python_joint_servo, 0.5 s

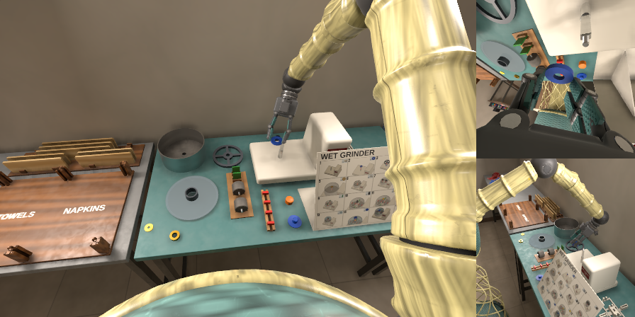R joints 124 8 1 81 10 -79 20, 747 -236 1065, -54 31 -78, -49 -87 0, 46. Torso joints 765. Base. Camera 130 -10 1614, 69 -8 -72, -12 -99 0
arm.servo_j([2.164, 0.148, 0.015, 1.410, 0.176, -1.375, 0.341])
arm.gripper.move(0.046)
torso.move(0.765)
base.move(0.000, 0.000, 0.000)

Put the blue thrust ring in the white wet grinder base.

arm.servo_j([2.090, 0.187, -0.007, 1.254, 0.156, -1.457, 0.323])
arm.gripper.move(0.042)
